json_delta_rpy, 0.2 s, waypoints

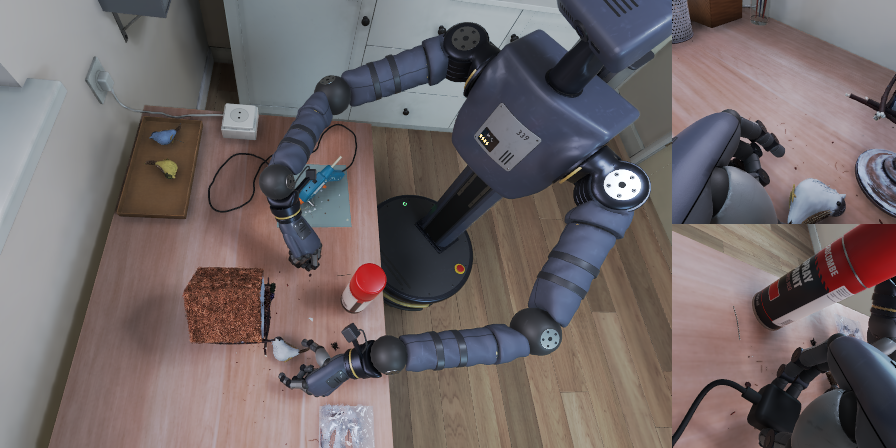R 624 -81 76, 24 6 -97, -24 97 1, 31, tips 16 23 124, 24 69 125, 6 69 125, -10 42 56, -22 41 51. L 764 113 57, 24 -67 -71, -94 -34 0, 47, tips 15 -5 125, 15 -89 125, 6 -44 74, -10 -40 66, -21 -39 59. Camera 814 146 908, -34 -27 -90, -80 58 13

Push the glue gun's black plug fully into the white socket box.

{"right": {"position": {"x": 11.7, "y": -33.4, "z": 30.6}, "rotation": {"roll": 0.3, "pitch": 1.0, "yaw": -3.8}, "grip": 0.17, "thumb": {"thumb_x": 4.9, "thumb_y": 42.2, "thumb_z": -19.0}, "index": {"index_x": -3.0, "index_y": -23.1, "index_z": -8.0}, "middle": {"middle_x": -0.9, "middle_y": -21.0, "middle_z": -9.0}, "ring": {"ring_x": -1.0, "ring_y": 0.9, "ring_z": -0.8}, "little": {"little_x": 0.3, "little_y": 0.1, "little_z": -0.3}}, "left": {"position": {"x": -0.1, "y": -0.1, "z": 0.1}, "thumb": {"thumb_x": -0.1, "thumb_y": 0.1, "thumb_z": 0.0}, "index": {"index_x": 0.0, "index_y": -0.2, "index_z": 0.0}, "middle": {"middle_x": 0.0, "middle_y": 0.0, "middle_z": -0.6}, "ring": {"ring_x": 0.0, "ring_y": -0.1, "ring_z": 0.3}, "little": {"little_x": -0.3, "little_y": 0.0, "little_z": 0.0}}}
